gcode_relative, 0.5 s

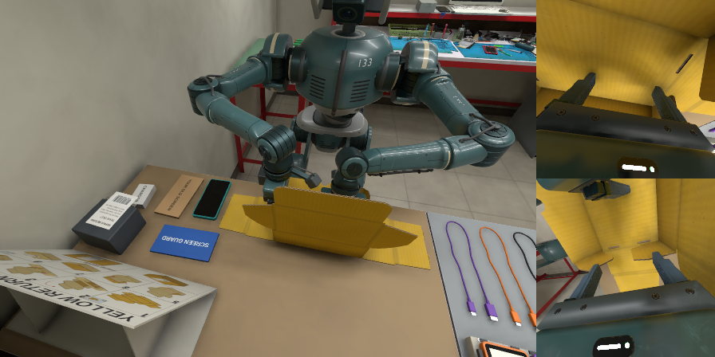R 485 -103 99, -14 -1 -99, 99 2 -14, 89. L 490 56 17, 27 0 -96, -1 100 0, 99. Base. Camera 902 -9 606, -68 -20 -71, -26 97 -2

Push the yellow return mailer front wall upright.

T1 G91 G1 X-1.3 Y-0.4 Z-2.3 A0.0 B0.0 C0.0 S89.8
T2 G91 G1 X-4.4 Y-1.7 Z21.1 A-1.3 B0.0 C1.6 S99.9
